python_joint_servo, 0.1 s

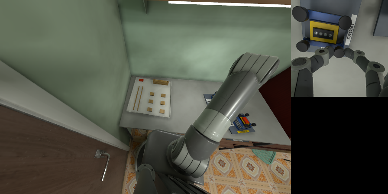R joints 21 48 -22 83 4 61 96, 580 -368 108, 0 0 -100, -94 -33 0, 19, tips 0 -23 177, 30 125 157, 0 19 178, -30 125 157. Torso joints 830. Base. Camera 8 172 835, 52 13 -85, 24 -97 0
arm.servo_j([0.362, 0.843, -0.381, 1.454, 0.069, 1.065, 1.675])
arm.gripper.move(0.019)
arm.move_thumb(0.000, -0.023, 0.177)
arm.move_index(0.030, 0.125, 0.157)
arm.move_middle(0.000, 0.019, 0.178)
arm.move_ring(-0.030, 0.125, 0.157)
torso.move(0.830)
base.move(0.000, 0.000, 0.000)

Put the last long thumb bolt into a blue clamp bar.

arm.servo_j([0.294, 0.867, -0.491, 1.451, 0.166, 1.105, 2.081])
arm.gripper.move(0.004)
arm.move_thumb(0.000, -0.020, 0.176)
arm.move_index(0.030, 0.127, 0.156)
arm.move_middle(0.000, 0.006, 0.173)
arm.move_ring(-0.030, 0.127, 0.155)
torso.move(0.831)
base.move(0.000, 0.000, 0.001)
